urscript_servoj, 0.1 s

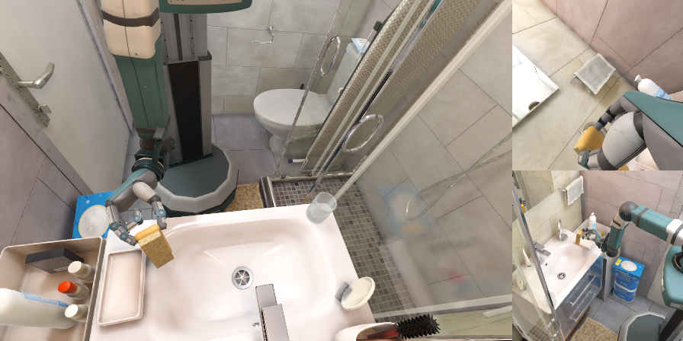R joints 26 83 91 -88 90, 656 -256 1028, 98 19 6, 19 -98 4, 23, tips 15 18 125, 15 69 125, 6 44 69. Torso joints 858. Camera 854 -205 1459, -46 37 -81, 45 88 15
servoj([0.4580, 1.4446, 1.5908, -1.5337, 1.5713])
rq_move(193)
set_thumb([0.015, 0.018, 0.125])
set_index([0.015, 0.069, 0.125])
set_middle([0.006, 0.044, 0.069])
set_torso([0.858])

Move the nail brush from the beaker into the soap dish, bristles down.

servoj([0.4795, 1.3601, 1.6574, -1.3661, 1.5469])
rq_move(232)
set_thumb([0.017, 0.047, 0.117])
set_index([0.019, 0.042, 0.116])
set_middle([0.006, 0.044, 0.066])
